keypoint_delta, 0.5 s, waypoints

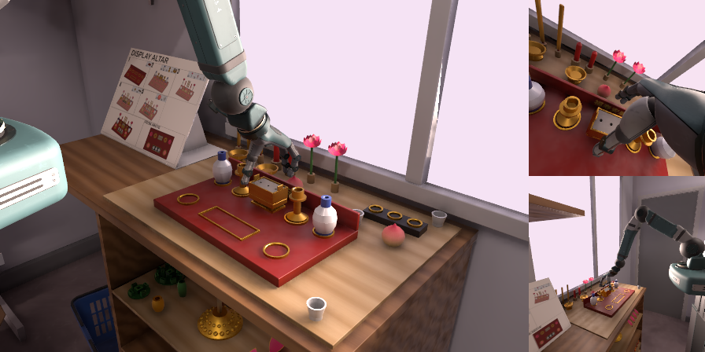R 10 408 894, -11 98 13, 85 3 52, 96, tips 15 -9 124, 24 102 125, 6 102 126. Base. Camera 509, 0 42 91, 100 -1 0

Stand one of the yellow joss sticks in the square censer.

R494461585550504505458500475t500525501i500477500m500476500 B501500501
